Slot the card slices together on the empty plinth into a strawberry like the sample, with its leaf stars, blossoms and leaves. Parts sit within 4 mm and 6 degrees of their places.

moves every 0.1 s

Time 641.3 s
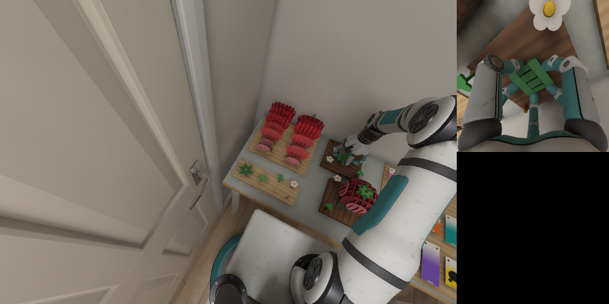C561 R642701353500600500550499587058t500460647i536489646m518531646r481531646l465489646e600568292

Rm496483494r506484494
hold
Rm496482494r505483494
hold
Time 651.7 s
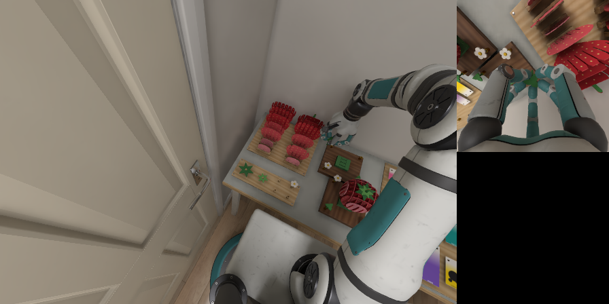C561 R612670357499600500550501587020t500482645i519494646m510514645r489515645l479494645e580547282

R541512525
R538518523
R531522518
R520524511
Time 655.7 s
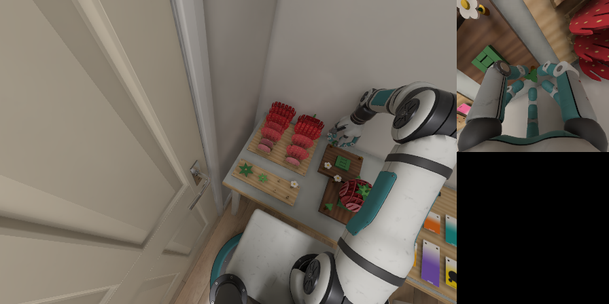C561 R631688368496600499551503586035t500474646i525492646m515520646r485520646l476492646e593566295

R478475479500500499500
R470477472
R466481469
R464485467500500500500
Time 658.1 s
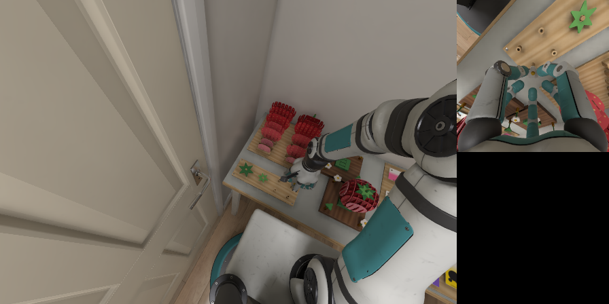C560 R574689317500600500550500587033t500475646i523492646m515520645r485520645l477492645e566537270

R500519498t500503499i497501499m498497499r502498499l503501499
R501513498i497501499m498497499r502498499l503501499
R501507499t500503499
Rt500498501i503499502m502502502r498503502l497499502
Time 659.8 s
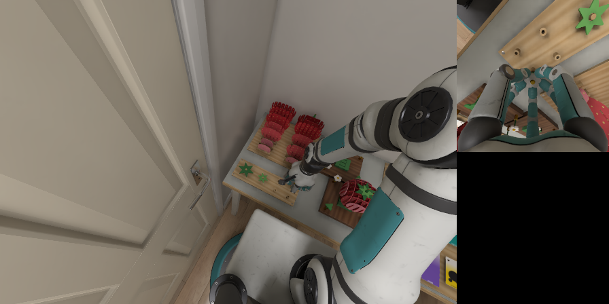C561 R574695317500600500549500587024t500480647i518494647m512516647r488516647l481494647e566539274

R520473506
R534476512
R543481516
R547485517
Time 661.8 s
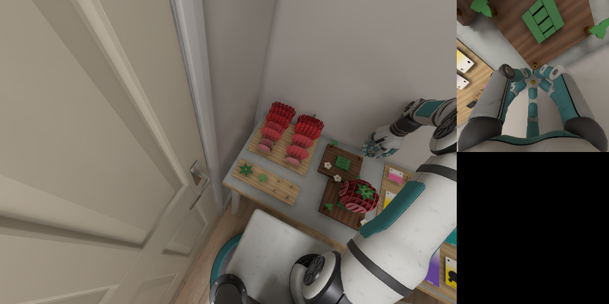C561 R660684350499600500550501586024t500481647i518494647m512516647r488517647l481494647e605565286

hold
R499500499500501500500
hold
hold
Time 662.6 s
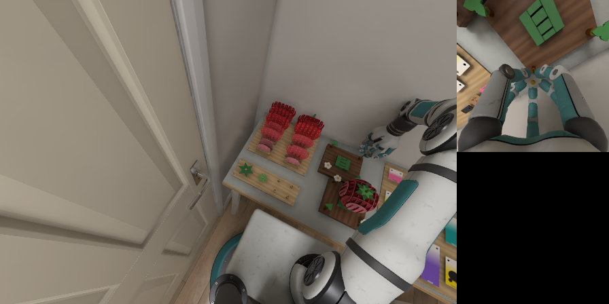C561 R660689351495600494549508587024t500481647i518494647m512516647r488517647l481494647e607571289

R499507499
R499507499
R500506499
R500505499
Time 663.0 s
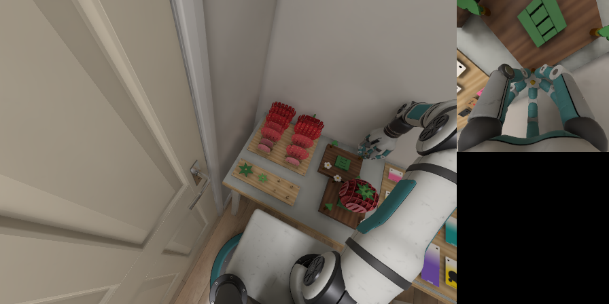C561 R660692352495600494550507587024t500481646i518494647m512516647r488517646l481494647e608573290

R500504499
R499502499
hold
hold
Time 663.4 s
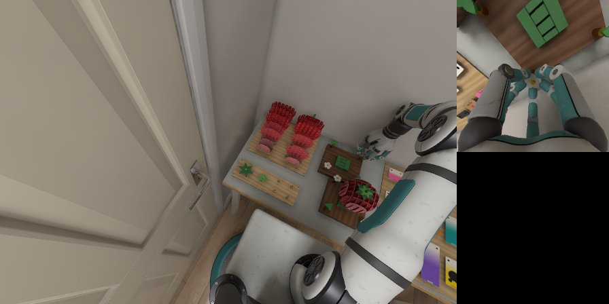C561 R660693352495600494550507587024t500481646i519494647m512516647r488517646l481494647e608574290

R500499499
hold
Rt500504498i495501498m497496498r503496498l505502497
Rt500501499i498501499m499499499r501499499l502501499
Rt500499500i501500500m500501500r500501500l499500500
hold
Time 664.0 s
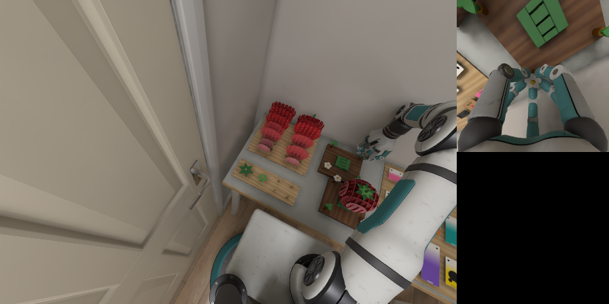C561 R660693352495600494550507587026t500479646i520494647m512517647r487518647l480494647e608574290

Rt500499500m500501500r499501500
Rt500499500i501499500m501501500l499499500
Rt500498500i502499500m501501500r499501500l498499500
hold
Ri502499500m501501500
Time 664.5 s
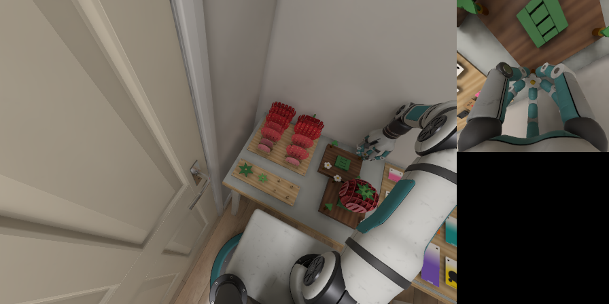C561 R660693352495600494550508587030t500477646i521493647m513518647r486519647l478493647e608574290

R500496499i501500500
R500492499
R498483499
R495474501
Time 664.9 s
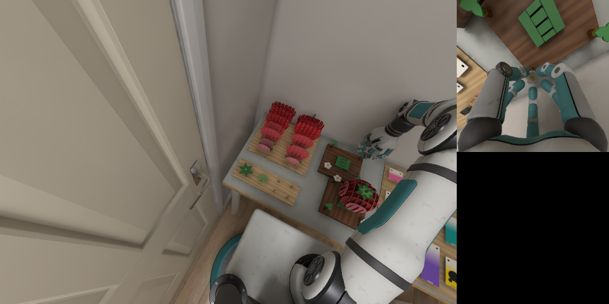C561 R659688352495600494550508587031t500477646i522493647m514519647r486519647l477493647e607572289

R484467507
R472466513501500499500t500499500
R463469518
R459474521501500499500
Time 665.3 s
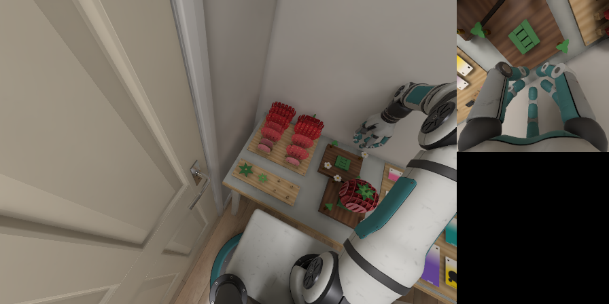C561 R646675359496600495550506587031t500476646i522493647m514519647r486519647l477493647e599563288

R457478522
R456479522501500500500
R455481522501500500500
R455483522
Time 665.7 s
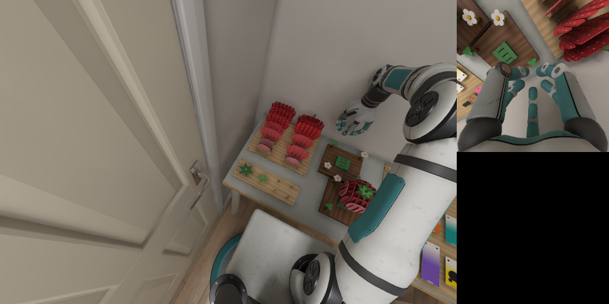C561 R627666369498600497550504587031t500476646i522493647m514519647r486519647l477493647e589557289

R455485522501500499500
R455486523
R454486523501499500500
R454488523501500500500
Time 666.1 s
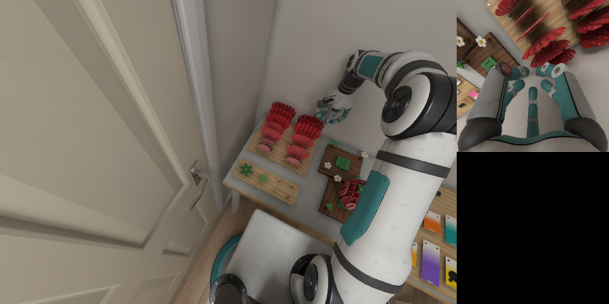C561 R606660380499600498549503587031t500476646i522493647m514519647r486519647l477493647e580556292

R454490522502500500500
R454491522
R454492523501500499500
R454494524501500499500
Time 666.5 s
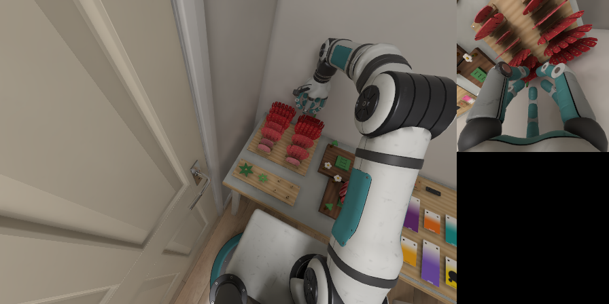C561 R586657391501600499549500587031t500476646i522493647m514519647r486519647l477493647e571558296

R454497523
R458500520501500500500
R467507515
R478513510
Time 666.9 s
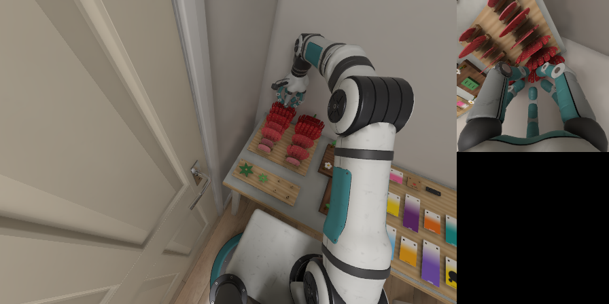C561 R569659400501600500549500587031t500476646i522493647m514519647r486519647l477493647e563564302

R490513505
R498510500
R501505498
hold
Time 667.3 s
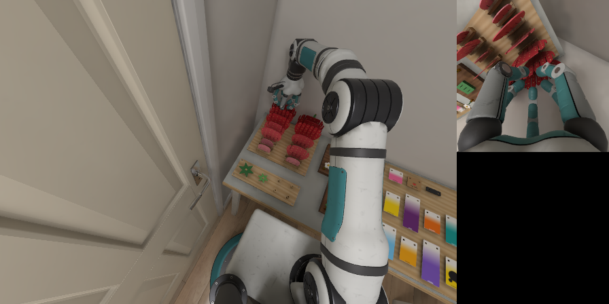C561 R568663401501600500549500587031t500476646i522493647m514519647r486519647l477493647e562567304

hold
hold
R501507499t500503500i497501500m498497500r502497500l503501500
R501515499501500501500t500503499i495502498m497495498r503496498l505502498
R502517499t500501500i498501499m499498499r501499499l502501499
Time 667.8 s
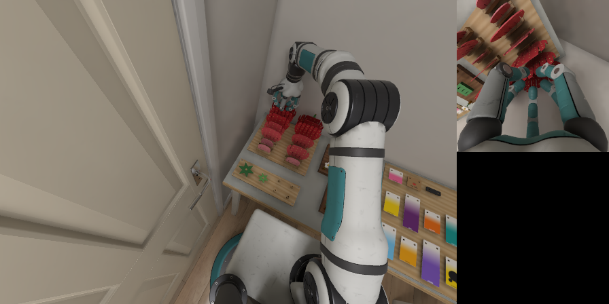C561 R568666401500600500549500587029t500477646i521493647m513518647r487518647l478493647e563568305

R502515498t500501500i498501499m499498499r501499499l502501499
R501512498t500503499i495502498m497496498r503496498l505501498
R500508499t500500501i501500501m500501501r499500501l500500501
R501505501t500501500i499500500m499499500r500499500l501500500
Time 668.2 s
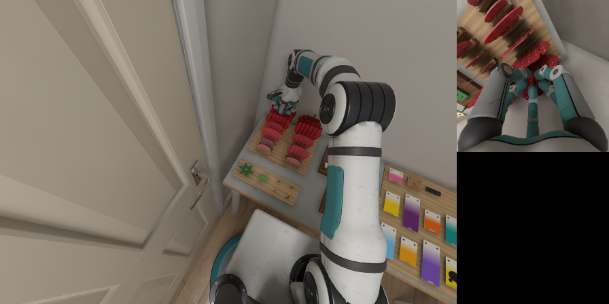C561 R568673401500600501549500587021t500480646i517495645m510514645r489515645l483494645e563570306

R502503501t500499501i503499502m502502502r499502502l497499502
R502501500i502499501m501502501l498499501
hold
R500499499
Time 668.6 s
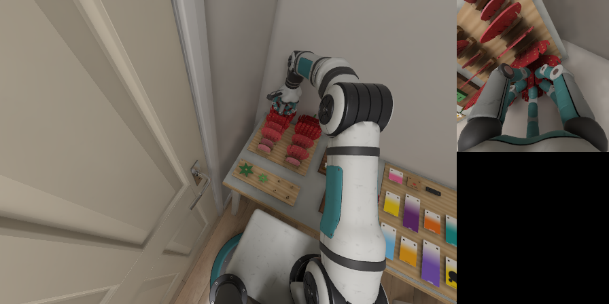C561 R569674401500600501549499587025t500479647i519494647m512516647r488517647l481494647e563571307

hold
Rt500502500i498501500m499498500r501498500l502501500
Rt500505500i495502500m497495500r503495500l505502500
Rt500505500
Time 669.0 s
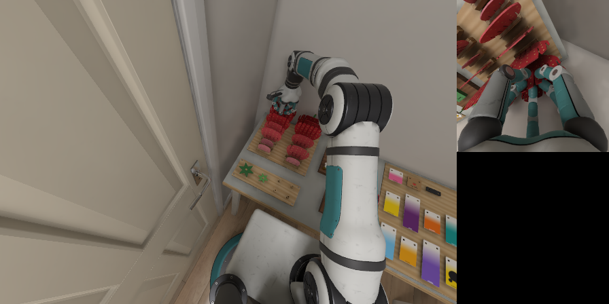C561 R568674402500600501549499587020t500482647i517495647m511515647r490515647l483494647e563571307

Rt500505500i494502500m496495500r503495500l506502500
Rt500505499i494502499m496495499r504495499l506502499
Rt500505499i494502499m496495499r504495499l506502499
Rt500505500i494502499m499499499r501499499l506502499
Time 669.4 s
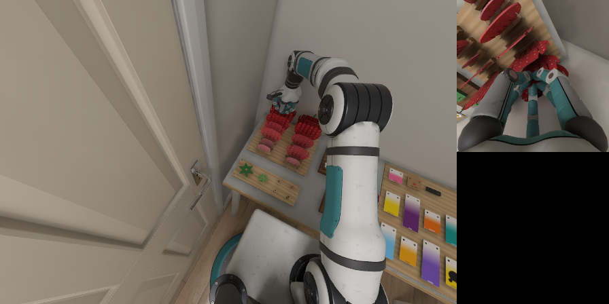C561 R568674402500600501549499587010t500487646i512496647m507511648r492511648l488495647e563571307

Rt500504500i494502499m500499499l506502499
Rt500505500i493503500l506503499
Rt500506499i492503501l508503501
Rt500506499
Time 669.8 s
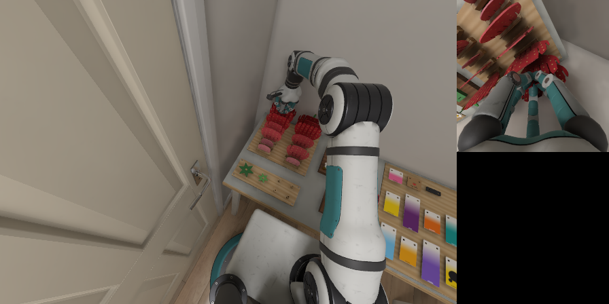C561 R568674402500600501549499587011t500490648i510497651m508512648r492513647l490497650e563571307

Rt500504498i491502497m498495498r502496498l508502498
R500497498t500505497i491502493m496493497r503494497l508502493
R500487498t500505496m496493496
R501475498i492502493
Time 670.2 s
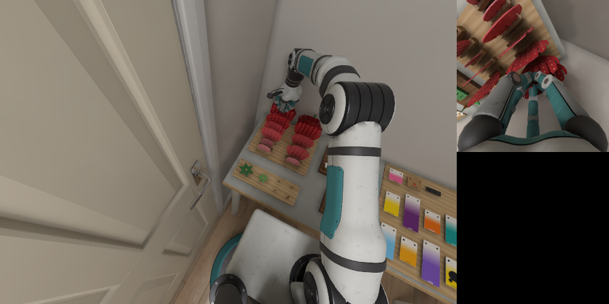C561 R568670401500600501549499587009t500490648i509497649m507511647r493512647l491497649e563570306

R504463496l506502495
R508456493t500504497i493503495
R516455488
R523458482l506503496
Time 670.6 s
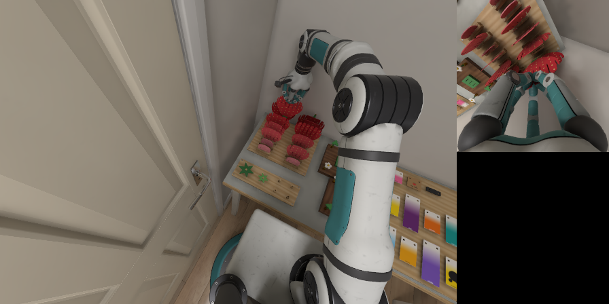C561 R572654399500600501549499587008t500490647i509497648m507511647r493511647l491497648e564562300

R529463478
R533469474499500500500t500504498i494504496
R536476472
R537480471
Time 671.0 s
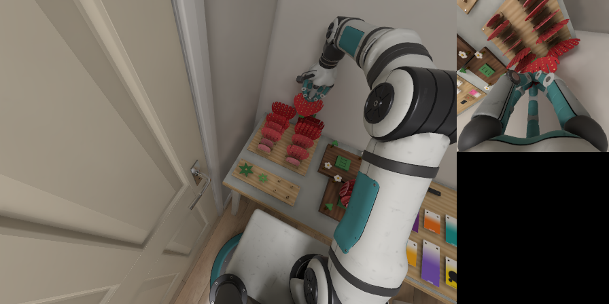C561 R588640387500600501549500587009t500490647i509497648m507511647r493512647l491497648e569552291

R539485469t500503498
R540488468
R541492469l505503496
R541496469
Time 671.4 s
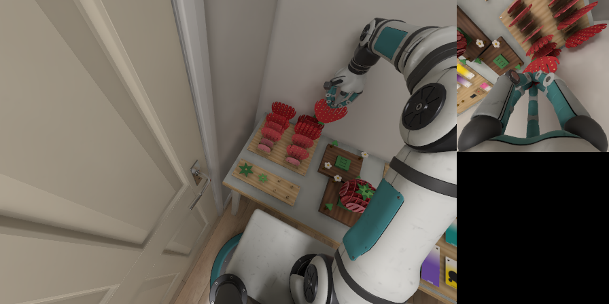C561 R604636375500600501549500587009t500489646i509497648m507511647r493512647l491497648e574545281

R541501468i495504496
R540505468t500503498
R540509469
R539515470l505504497
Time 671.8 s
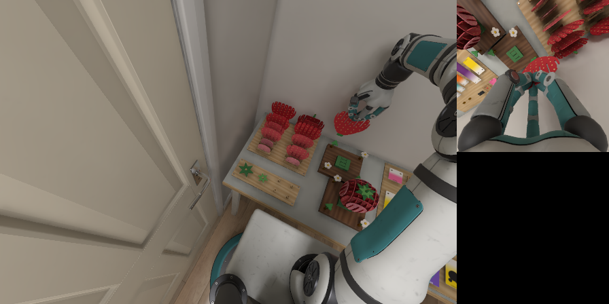C560 R624639360499600500549500587009t500489646i509497648m507511647r493512647l490497647e580542274

R536521472
R532527474499501500500i495505497
R526533478
R520537484
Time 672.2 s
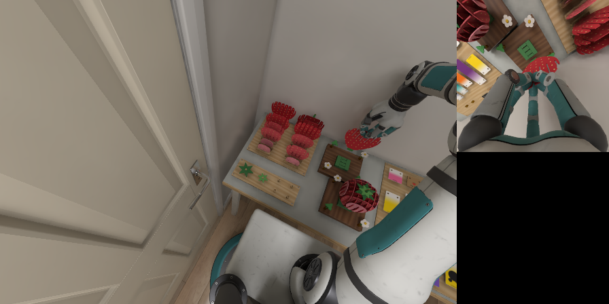C560 R635651351499600500550501587009t500489646i509497648m507511647r493512647l490497647e586544274

R511534490
R505527495t500502498
R501518498
R500511499l504504497
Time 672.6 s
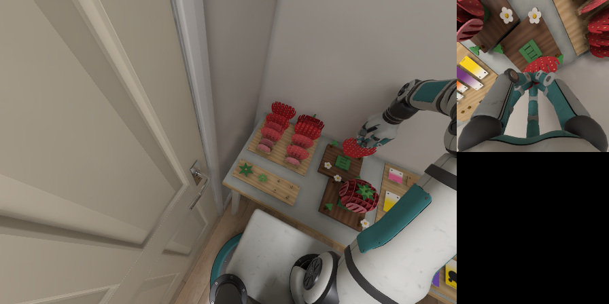C561 R639664348499600499550501587009t500489645i509497648m507511647r493512647l490497647e590547277

R499504499
hold
R500499499i496505496
hold
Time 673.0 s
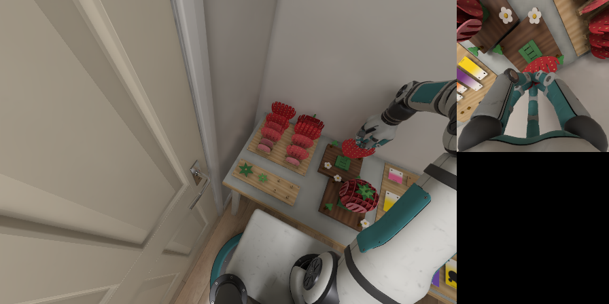C561 R638665348500600499550501587009t500489645i509498648m507511647r493512647l490497647e590548277

hold
Ri496505497
hold
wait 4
R500503499500500501500
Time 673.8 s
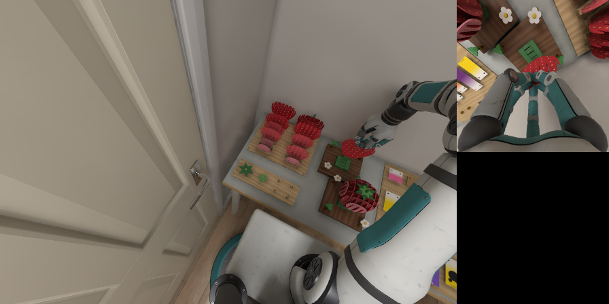C560 R639665348499600499550501587009t500489645i509497647m507511647r493512647l490497647e590548277

R500507500499500502500
R500507500499500502500
R500504499
R500503499
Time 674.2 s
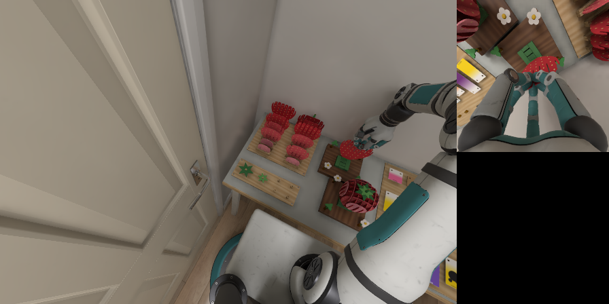C561 R638668348497600498550503587009t500489645i509497647m507511647r493512647l490497647e591549279

R500504499i496506497
R500505499
R500505499
R500505498
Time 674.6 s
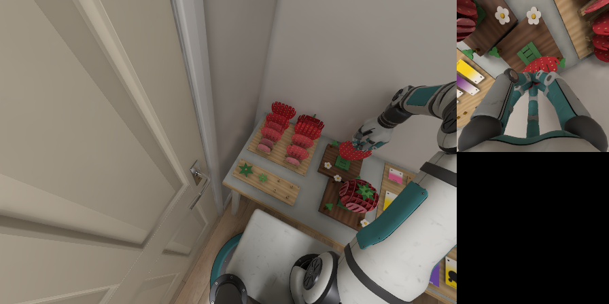C561 R638670349497600498550503587009t500489645i509498647m507511647r493512647l490497647e592550280

R500505498
R500503499
R500501499
hold
hold
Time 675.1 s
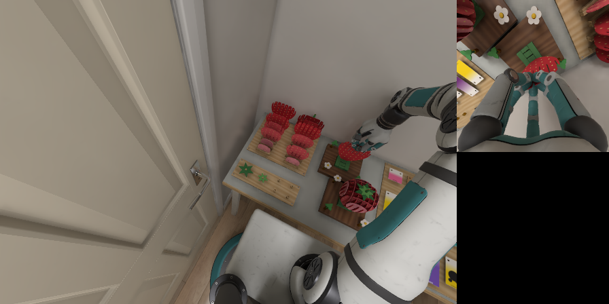C561 R638671348497600498550503587009t500489645i509498647m507511647r493512647l490497647e592551280

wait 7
Rt500501499i498505498m498495498l502504498
Rt500496499i503503499m501498498r500499498l497503499
Rt500490500i511501500m504503499r497503499l490500500
Rt500487501i514500501m505505500r495505500l487499501
Rt500491502i513499501m505505501l488498501
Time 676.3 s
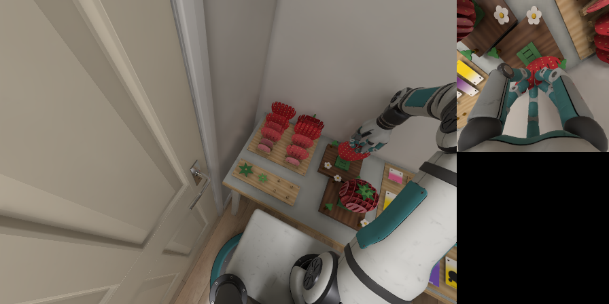C561 R638672348497600498550503587019t500481645i516498647m509514646r491514646l484497647e592551280

Rt500496501i509497500m504504500r496503501l492497500
R500495499i503497499m502501500l498498499
R499484500t500501500i499498500r499500500l501499500
R493476504502500499500m500499500r501500500
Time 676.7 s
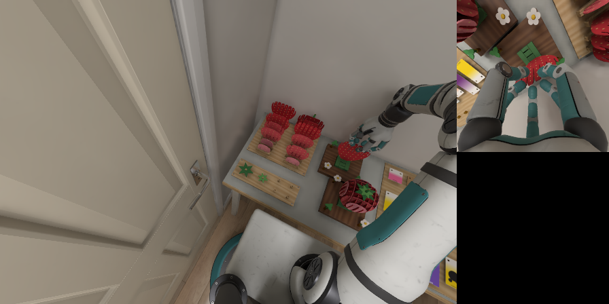C561 R638669348497600498550503587028t500477646i524495647m513517646r487517647l478495646e591550279

R482475514503500498500t500502500i497500500r501500500
R472478523504500498500i498500500l501499500
R466482529504500497500l501499500
R463486531504500497500i499499500
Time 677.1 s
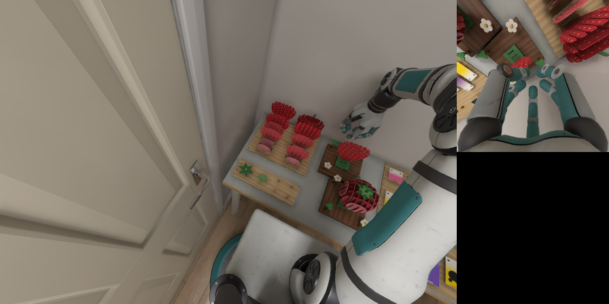C560 R625658360502600504550495587026t500479646i521495647m512516646r488517647l479494647e584546278

R463489531505500497500
R463491531505500498500i498499500l501500500
R463492531505500498500
R463494532505500497500
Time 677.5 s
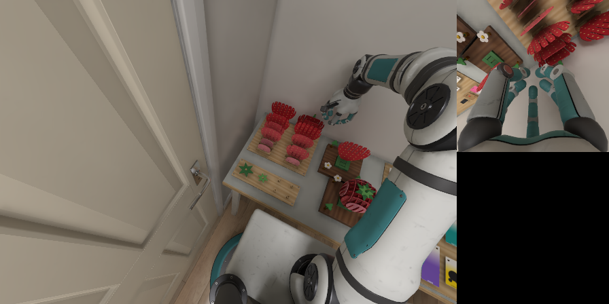C561 R609655375506599511550487586026t500479646i520494647m512516646r488517647l480494647e577546281

R462495531505499497500t500501500
R462496531505499498500
R463497531505500498500
R463499532505500497500
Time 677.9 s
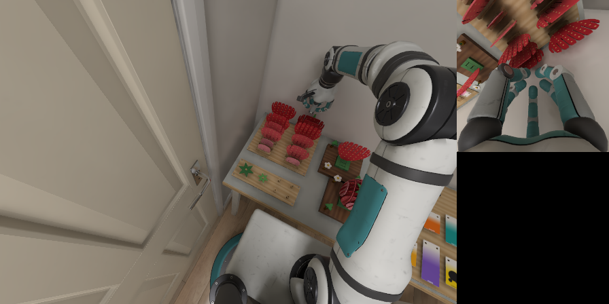C561 R592654390510598518548479585025t500480646i519494647m512516646r488517647l480494647e570548287

R463501531505500497500
R463503531505500497500
R465505529505500498500
R471509524504499499500
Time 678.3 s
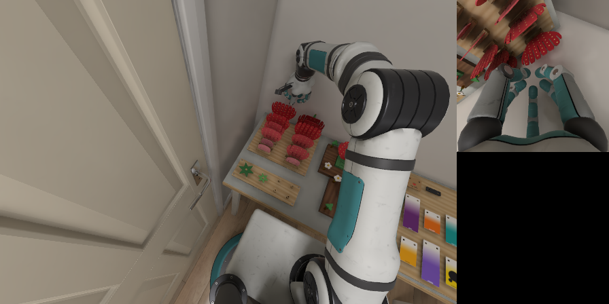C561 R578656403514596524548472583025t500480646i519494647m512516646r488517647l480494647e563554294

R480514517
R489516509501500500500
R496513503
R500508499
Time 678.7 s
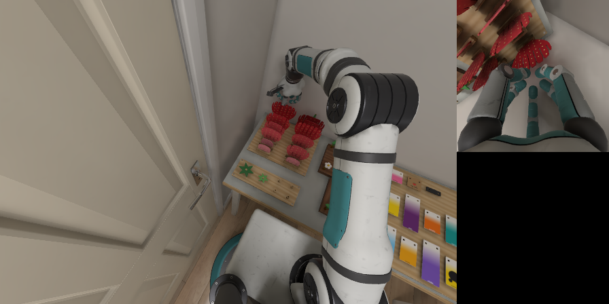C561 R572662408515596525547471583025t500480646i519494647m512516646r488517647l480494647e560560299

R501503498
hold
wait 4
R500498498
hold
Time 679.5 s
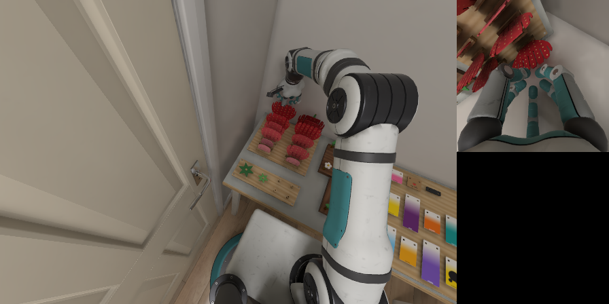C561 R572663408515596526547471583025t500480646i519494647m512516646r488517647l480494647e560560299

hold
R501499498
R501500498
R501506499
R501514499
R501519499
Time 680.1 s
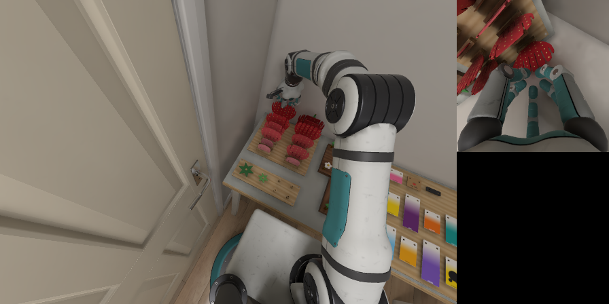C561 R572667408515596525547471583025t500480646i519494647m512516646r488517647l480494647e560561300

R501519499
R501515498
R500509499
R501504500
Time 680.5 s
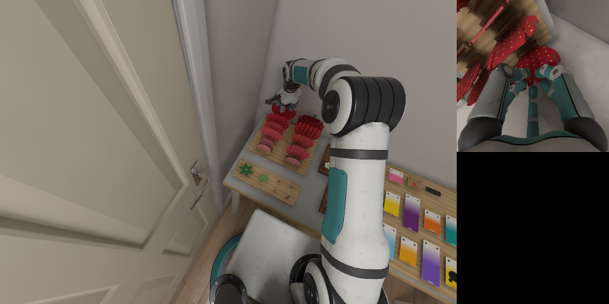C561 R572674408515596525547471583025t500480646i519494647m512516646r488517647l480494647e561564302

R502501501
R502499501
hold
hold
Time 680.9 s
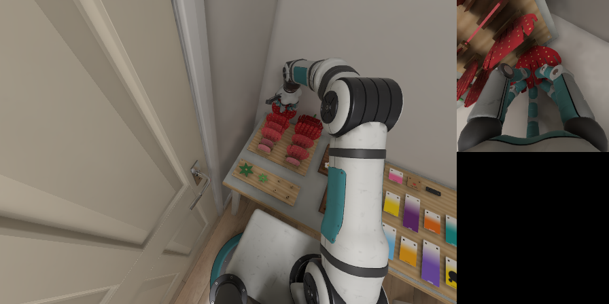C561 R573674409515596526547471583025t500480646i519494647m512516646r488517647l480494647e561565303

hold
Ri498501500r500499500l502500500
Rt500504501i495502500m497497501r503496500l505501500
Ri494502500m497497501l506501500
Rt500505500i494502499m497496500r503495500l506502499
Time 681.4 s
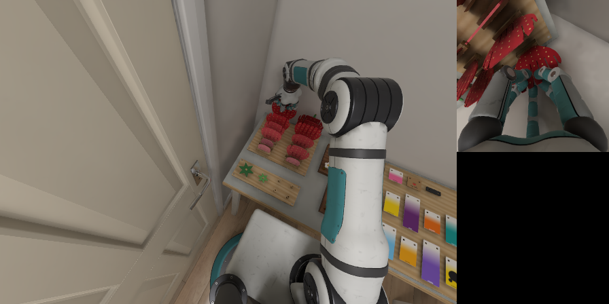C561 R573674409515596526547471583019t500483647i515495647m510515647r490514647l484495647e561565303

Rt500506499i494502499m496495499r503495499l506502499
Rt500506499i494502499m496495499r503495499l506502499
Rt500505500i495502500m499499500r501499500l505502500
Rt500505500i494502499l505502499
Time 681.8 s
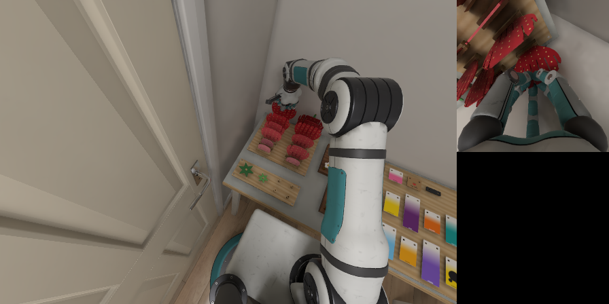C561 R573674409514596526547471583012t500488647i511496648m508513648r491513648l489496648e561565303

Rt500505500i492503501l506503499
Rt500506499m500499499r500499499l508503501
Rt500507499
R500494498499500501500t500505496i491503493m496493496r504493496l507502495
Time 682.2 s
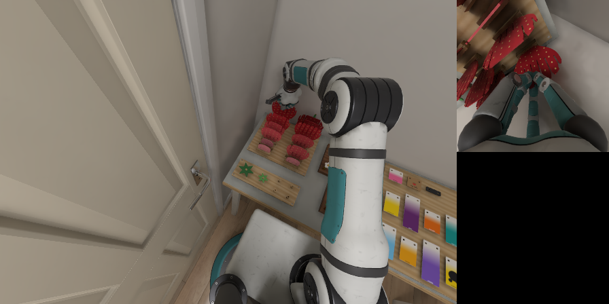C561 R573674409514596526547471583014t500489649i509498651m509515648r491514648l491498651e561565303

R499488497497500502500t500505496m496492496r504492496
R498480495494500503500t500505496
R497476493492500504500i492502495
R499470493494500504500t500504497i493503496l505502496
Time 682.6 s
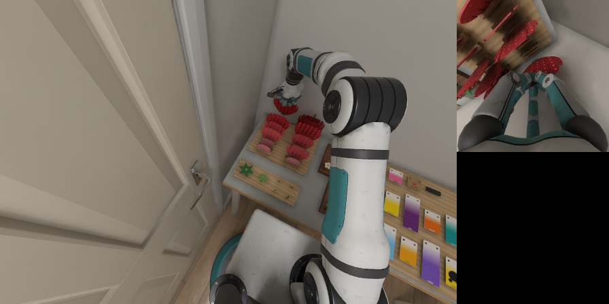C561 R571665407509598516548481586009t500490647i508498648m507512647r493512647l491498648e561564302

R503465493497500502500
R509460488498500501500
R515458482
R522460475499500501500
